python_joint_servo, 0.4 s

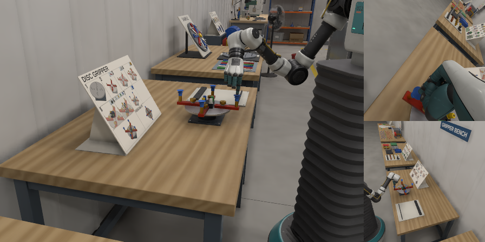R joints 18 16 113 50 -104 -41, 449 -198 957, 0 1 -100, 46 89 0, 0, tips 21 44 80, 17 48 125, 6 43 74, -10 40 66, -23 38 60. Torso joints 412. Base. Camera 1010 991 1327, -25 -90 -36, -97 26 1
arm.servo_j([0.306, 0.273, 1.971, 0.873, -1.807, -0.708])
arm.gripper.move(0.000)
arm.move_thumb(0.021, 0.044, 0.080)
arm.move_index(0.017, 0.048, 0.125)
arm.move_middle(0.006, 0.043, 0.074)
arm.move_ring(-0.010, 0.040, 0.066)
arm.move_little(-0.023, 0.038, 0.060)
torso.move(0.412)
base.move(0.000, 0.000, 0.000)

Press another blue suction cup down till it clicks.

arm.servo_j([0.541, 0.157, 1.731, 0.759, -1.857, -0.774])
arm.move_thumb(0.021, 0.045, 0.080)
arm.move_middle(0.007, 0.043, 0.074)
arm.move_little(-0.022, 0.038, 0.060)
